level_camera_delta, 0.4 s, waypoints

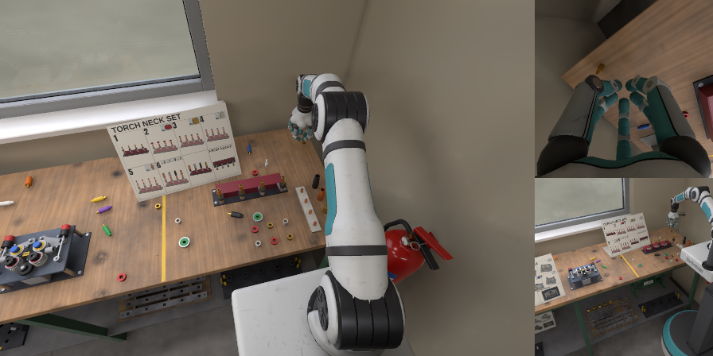R 145 753 800, 2 100 6, -96 3 -29, 19, tips 0 -18 147, 17 -6 147, 10 14 147, -10 14 147, -17 -6 146. Base. Camera 1702, 0 80 60, 100 0 0

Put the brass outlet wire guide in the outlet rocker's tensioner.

R529525552504507499499i500500500m501500500r500500500l500500500 B500500500
